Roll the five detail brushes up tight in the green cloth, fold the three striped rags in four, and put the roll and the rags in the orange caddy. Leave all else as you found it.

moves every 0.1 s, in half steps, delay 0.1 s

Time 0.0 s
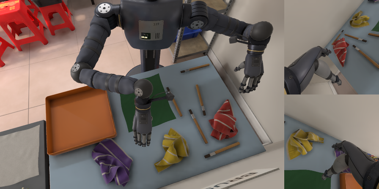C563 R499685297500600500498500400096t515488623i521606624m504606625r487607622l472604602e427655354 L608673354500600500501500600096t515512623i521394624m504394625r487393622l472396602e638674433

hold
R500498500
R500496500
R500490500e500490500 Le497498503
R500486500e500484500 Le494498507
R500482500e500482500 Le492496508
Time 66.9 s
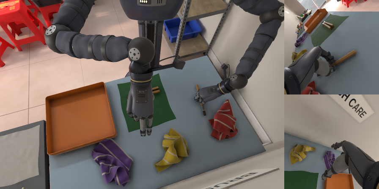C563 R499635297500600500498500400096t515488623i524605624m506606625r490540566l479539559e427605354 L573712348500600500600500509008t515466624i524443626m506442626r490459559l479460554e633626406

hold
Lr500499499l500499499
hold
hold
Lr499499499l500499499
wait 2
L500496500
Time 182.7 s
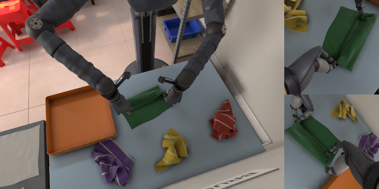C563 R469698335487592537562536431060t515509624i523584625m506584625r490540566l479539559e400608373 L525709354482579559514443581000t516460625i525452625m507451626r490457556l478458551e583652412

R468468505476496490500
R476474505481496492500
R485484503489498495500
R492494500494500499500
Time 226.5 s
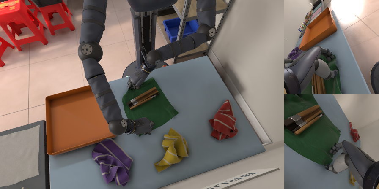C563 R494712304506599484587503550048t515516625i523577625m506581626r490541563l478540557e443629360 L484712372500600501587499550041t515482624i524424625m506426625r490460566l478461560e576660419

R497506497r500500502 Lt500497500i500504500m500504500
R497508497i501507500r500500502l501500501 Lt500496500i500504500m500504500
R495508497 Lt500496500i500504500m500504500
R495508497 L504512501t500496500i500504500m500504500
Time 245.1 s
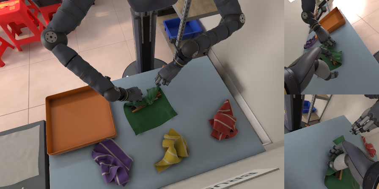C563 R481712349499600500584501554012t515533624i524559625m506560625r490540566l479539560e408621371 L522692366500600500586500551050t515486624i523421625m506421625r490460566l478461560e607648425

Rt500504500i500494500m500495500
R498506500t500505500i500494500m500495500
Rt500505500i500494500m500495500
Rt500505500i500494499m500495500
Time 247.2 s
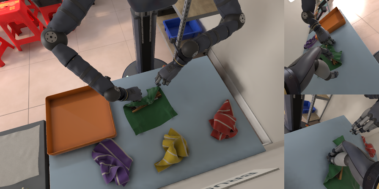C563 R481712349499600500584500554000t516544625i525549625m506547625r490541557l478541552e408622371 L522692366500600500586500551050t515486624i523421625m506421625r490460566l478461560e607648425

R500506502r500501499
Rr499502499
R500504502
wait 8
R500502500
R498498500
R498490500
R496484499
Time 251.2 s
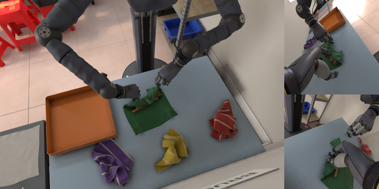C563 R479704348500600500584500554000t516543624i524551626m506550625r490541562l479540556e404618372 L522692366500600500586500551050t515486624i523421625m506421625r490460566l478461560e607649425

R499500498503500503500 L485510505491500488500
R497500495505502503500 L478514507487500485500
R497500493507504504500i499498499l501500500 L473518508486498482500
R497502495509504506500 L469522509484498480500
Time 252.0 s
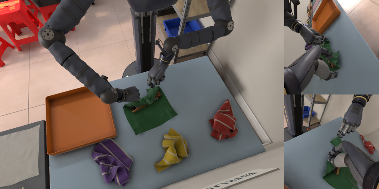C563 R477705347495599509586500551000t516543624i524552625m506550625r490541561l479540555e408619370 L513700369523596482584490553050t515486624i523421625m506421625r490460566l478461560e595655422

R499514498503502503500 L480528497492500490500
R498516500 L485528494
R500518500t500503498 L489526493499500498500
R500514500t500508498i499492498m499494499e510502494 L492520492
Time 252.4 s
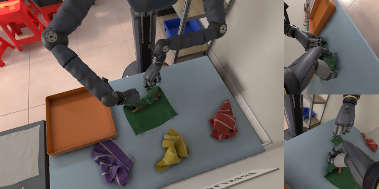C563 R477707346493599512587500550000t516543624i524552625m506550625r490541561l479540555e410620369 L509706368531592476583487555050t515486624i523421625m506421625r490460566l478461560e589658422

R500510500t501514496i498490497m499492498r500500499l500500499 L493514494
R500506500t501516495i497489496m499491497r500501497l500500498 L497510497
Rt501516494
Rt501516494m501493496r500501497l500501498
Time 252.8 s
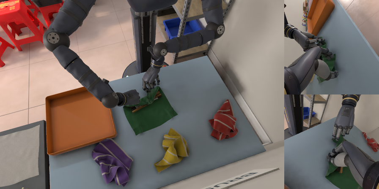C563 R477710346493599512586500550000t515544625i525549625m505547626r490542560l479540554e411621369 L508709367531592476583487555050t515486624i523421625m506421625r490460566l478461560e587659422

R500500500r500501498l500501498
Rr500501498
hold
hold
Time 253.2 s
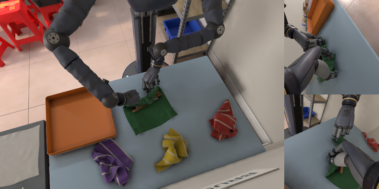C563 R477710346493599512587500550000t517544625i525550626m508546625r490543556l478541552e411621369 L507709367531592476583487554050t515486624i523421625m506421625r490460566l478461560e587659422

Rl500500499
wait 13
R500502500 L500502500
L502502499
L502502499
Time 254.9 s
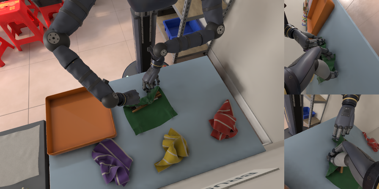C563 R477710346493599512586500550000t517544625i525550626m508546625r490543556l478541551e411621369 L508709367531592476583487554050t515486624i523421625m506421625r490460566l478461560e587659422

R500502500 L502502499
L500504500
hold
L500502500
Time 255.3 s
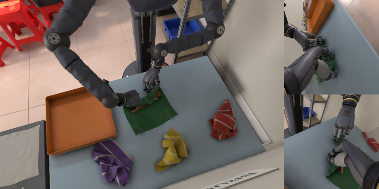C563 R477711346493599512586500550000t517544625i525550626m508546625r490543556l478541551e412621369 L508710366531592476583487554050t515486624i523421625m506421625r490460566l478461560e587659422

R500502502 L502502500
R499504504 L503502503i501499500
R497504503 L504502507
R493502504 L504504511
R488502507 L504504517
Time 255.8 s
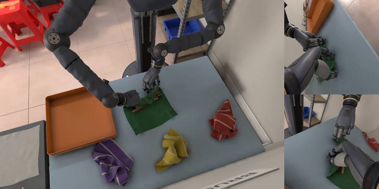C563 R477711347493599512586500550000t517544625i525550626m508546625r490543556l478541551e411622369 L508710367531592475583487555050t515486624i524421625m506421625r490460566l478461560e587659423

R485504511 L507506522
R484504515 L508506527
R482504516 L509508531
R480502516 L511508531
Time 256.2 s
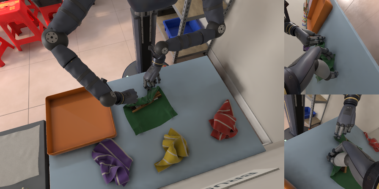C563 R474712349493599512586500550000t517544625i525550626m507546625r490543556l478541551e409621370 L509710371530592475583488555050t515486624i523420625m506421625r490460566l478461560e589660425

R480500516 L511510533
R478500515 L510510535
R478500515t498500500i499501500m499505501r500499501l501500501 L512510538
R480500516t499498499r500498504l501499504 L512510538i502501501
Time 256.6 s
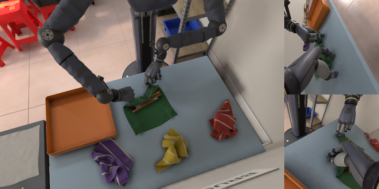C563 R469712352493599512586500550000t517544625i525550626m507546625r490543556l478541551e405620373 L511710377530592475583488555051t515486624i523420625m506421625r490460566l478461560e592661429

R482500516i499501500m498505501r500498506l501498506 L512510536i502502501
R480500514t499500499r500498506l501498506 L513510534
R483500512t500503499i499498499m499501500 L511512531
R487500511t500504499i499497499r500500501l500500501 L510512529
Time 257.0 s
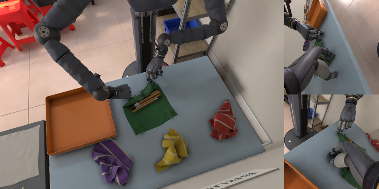C563 R465712356493599512587500550000t516543624i524552626m505550625r490541562l479539556e401619376 L513710384529592474583489555051t515486624i523419626m506421625r490460566l478461560e595662434

R488500507m500499500r500501499l500501498 L509512525i503503500
R492502506r500501498 L508510520
R495502505 L505510515
L504510509
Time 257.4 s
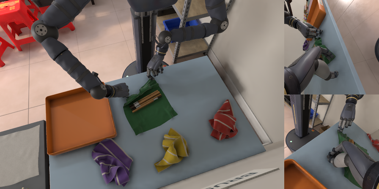C563 R462712358493599512586500550000t516544624i524552626m505549625r490541562l479540556e399619378 L514710388529592474583489555050t515486624i524421626m506421625r490460566l478461560e596663437

L504510507i502502500
R498502500
hold
hold
Li501501500
hold
hold
hold
Li501501500
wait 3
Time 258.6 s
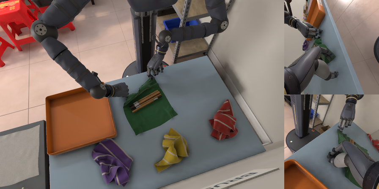C563 R462712358493599512586500550000t516544624i525551626m505549625r490541561l479540555e398618378 L514710389530592475583488555050t515486624i524421625m506421625r490460566l478461560e597663437

Ri500498499 Li501501500
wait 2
R500498500
R500492500r500500499
R500486500 Li501500500
R500482498496498499500m500500499
R502480500490498498500t500498499i500501500m500504500r500500501l500500501 Li501500501
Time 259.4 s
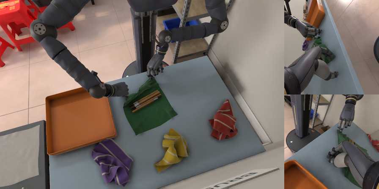C563 R462710358493599512587500550000t516544624i525552626m505549625r490541561l479540555e398618378 L514710389530592475583488555050t515486624i524421625m506421625r490460566l478461560e597663437

R500478500486500497500t500490500i500508501m500511501r500499503l500500502
R500478502481502494500t500485500i500512500m500515501r500498503l500500503
R500482502475502492500i500512500m501512500r500499503l500500502
R500486502471500491500i499507500l500500502
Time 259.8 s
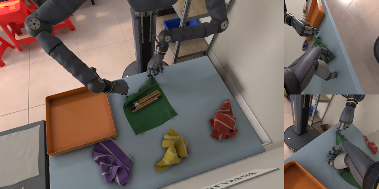C563 R462706358496600502586503550007t516536624i525558626m505559626r491540563l479540557e393614382 L514710389530592475583488555050t515486624i523421625m506421625r490460566l478461560e597663437

R500486500471500491500i499503500r500500502
R500486500471500491500t499499501r500501502l500499501
R500486500471502491500t499500501m500499500
R502488500473502492500
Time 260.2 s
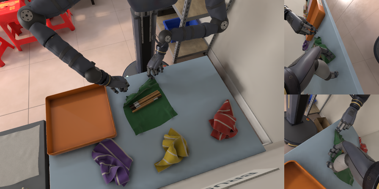C563 R462702357502598480587508549021t516529624i524565626m506565625r491540566l478540559e387610388 L514710389530592475583488555050t515486624i523421626m506421625r490460566l478461560e597663437

R501490502477500495500 Li502499500
R500494502484500496500i500499500
R500496500491500496500
hold
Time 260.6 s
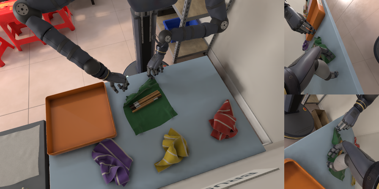C563 R462700357506593464588513546020t515529625i524565626m506564625r491541566l478539559e383607393 L514710389530592475583488555050t515486624i524421625m506421625r490460566l478461560e597663437

R500500500498500500500
hold
hold
hold
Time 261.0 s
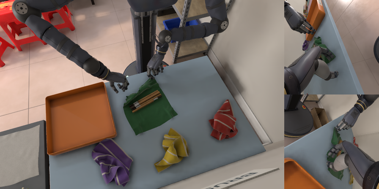C563 R462700357507592461588513546020t515529625i524564626m506564625r491541566l478539559e383607394 L514710389530592475583488555050t515486624i524421625m506421625r490460566l478461560e597663437

R502502499t500505500i500494500m500495500
R505504495
R510506494t500505500i500493500m500495500
R514508491t500505500i500493500m500495500
R519510488t500505500i500493500m500495500
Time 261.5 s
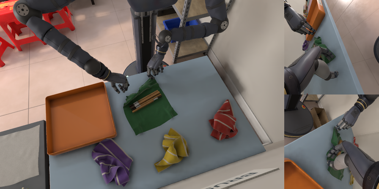C563 R464701356507592462588513546009t515534625i524557626m506559625r491541566l478539559e383608393 L514710389530592475583488555050t515486624i524421625m506421625r490460566l478461560e597663437

R522512487t500505500i499494499m500495500
R524514487t500505500m500495500
R524516487t500505500m500495500e520512476
R519518488t500504499i500498500m500498499r500500499l501500500e517510479
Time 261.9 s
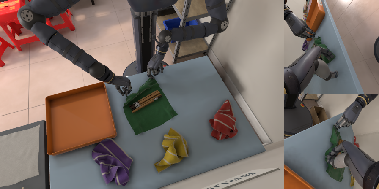C563 R468704353507592462588513546000t515540625i523551625m506553626r491541566l478539559e387611389 L514710389530592475583488555050t515486624i524421625m506421625r490460566l478461560e597663437

R515518489t501509497i499495499m500496498r500500497l501500498e516512483
R512520494t501514494i498492497m500494496
R508520494t501511496i498493497m500496498r499500497l501500497 Li501499501
R503516497t501513495i498491496m499495497r499500497l501500497
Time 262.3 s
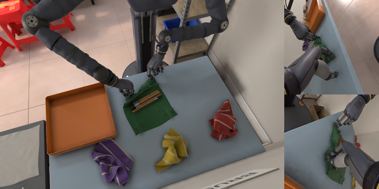C563 R471708351507592462588513546000t515543624i524550625m507550624r491541564l479539558e390614385 L514710389530592475583488555050t515486624i524421625m506421625r490460566l478461560e597663437

R501510496i498491497
R500506498r500500497l500500498
Rr500500497l500500498
Rm500495498l500500498
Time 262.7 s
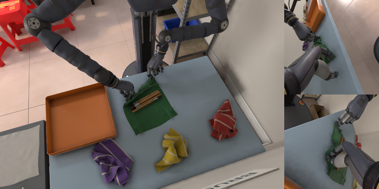C563 R472710350507592461588513546000t515543624i524548625m506550624r490540561l479539555e392615384 L514710389530592475583488555050t515486624i523421626m506421625r490460566l478461560e597663437

Rr500501497l500501498
Li502498500
Rt502513495r500501498l500501499
Rr500501498l500501499
R504504501
R506508501r500501499l500501499
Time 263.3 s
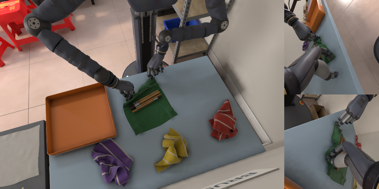C563 R472710351507592461588513546000t515543624i524548625m506550624r490541557l478541552e392615384 L514710389530592475583488555050t515486624i524421625m506421625r490460566l478461560e597663437

R506508501r500502499
R502506499
R500506498
hold
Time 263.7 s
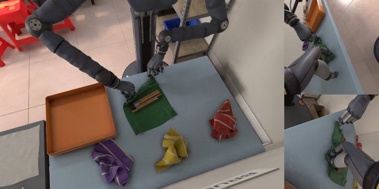C563 R473711351507592461588513546000t515543624i524548625m506550624r490543556l478541551e392616383 L514710389530592475583488555050t515486624i524421625m506421625r490460566l478461560e597663437

R499506498
hold
R496504499
R494506501
R491506502
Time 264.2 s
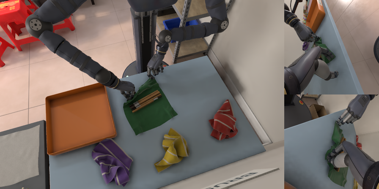C563 R473711351507592461588513546000t515543624i524548625m506550624r490543556l478541551e393616383 L514710389530592475583488555050t515486624i524420625m506421625r490460566l478461560e597663437

R487506505
R484508507
R481508510
R477508511
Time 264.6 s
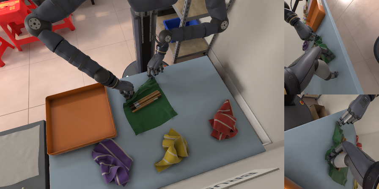C563 R471711351507592461588513546000t514543624i524547625m506550624r490543556l478541551e391616385 L514710389530592475583488555050t515486624i524420625m506421625r490460566l478461560e597663437

R475510511
R475510513
R474512515
R474512515 Li502500500
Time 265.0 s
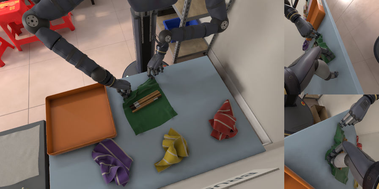C563 R467711353507592461588513546000t514543624i524547624m506550624r490543556l478541551e389615387 L514710389530592475583488555051t515486624i524420625m506421625r490460566l478461560e597663437

R475512513
R475512513
R476514513 Li501500500
R479514512
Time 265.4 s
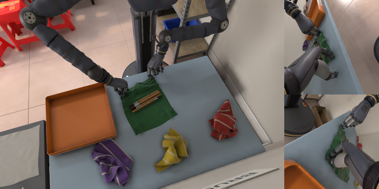C563 R463712356507592461588513546000t514543624i523546624m506550624r490543556l478541551e386613390 L514710389530592475583488555051t515486624i524420625m506421625r490460566l478461560e597663437

R481512510m500495497
R486512507
R488512506
Li501501501
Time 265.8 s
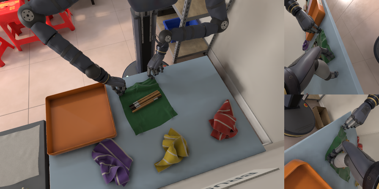C563 R460712357507592461588513546000t514542624i523545624m507550624r490543556l478541551e385612392 L514710389530592475583488555051t515486624i524420625m506421625r490460566l478461560e597663437

hold
hold
Li502501500
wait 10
Li501502501
hold
hold
hold
Li501501500
hold
Li501501499
hold
hold
hold
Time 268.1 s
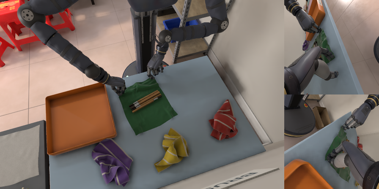C563 R460712358507592461588513546000t514542624i523545624m507550624r490543556l478541551e385612392 L514710389530592475583488555050t515486624i524420625m506421625r490460566l478461560e597663437

R495510503
R495510505 L501508504
R492510506 L498508508
R492508508 L497510512
R491510510 L497510514i502501501
R491510510 L496510516i502500501
